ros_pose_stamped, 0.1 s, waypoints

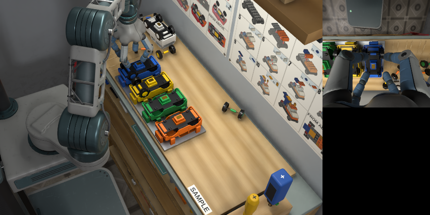R 393 175 139, 1 0 -100, 65 76 1, 62, tips 0 -41 157, 41 0 157, 0 40 157, -41 0 157. Base. Camera 51 -813 1135, 26 57 -78, 91 -42 0
pose: {position: {x: 0.3926, y: 0.1754, z: 0.1391}, orientation: {x: 0.349, y: 0.937, z: 0.001, w: 0.007}}
gripper: {position: 0.0623}
thumb: {thumb_x: 0.0000, thumb_y: -0.0409, thumb_z: 0.1572}
index: {index_x: 0.0408, index_y: 0.0000, index_z: 0.1571}
middle: {middle_x: 0.0000, middle_y: 0.0404, middle_z: 0.1572}
ring: {ring_x: -0.0408, ring_y: 0.0000, ring_z: 0.1573}
base: {forward: 0.0000, left: 0.0000, turn_left: 0.000}

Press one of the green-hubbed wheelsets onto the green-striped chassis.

pose: {position: {x: 0.3998, y: 0.2338, z: 0.1386}, orientation: {x: 0.348, y: 0.938, z: 0.004, w: 0.012}}
gripper: {position: 0.0624}
thumb: {thumb_x: 0.0000, thumb_y: -0.0410, thumb_z: 0.1572}
index: {index_x: 0.0410, index_y: 0.0000, index_z: 0.1570}
middle: {middle_x: 0.0000, middle_y: 0.0401, middle_z: 0.1573}
ring: {ring_x: -0.0406, ring_y: 0.0000, ring_z: 0.1573}
base: {forward: 0.0001, left: 0.0000, turn_left: 0.000}
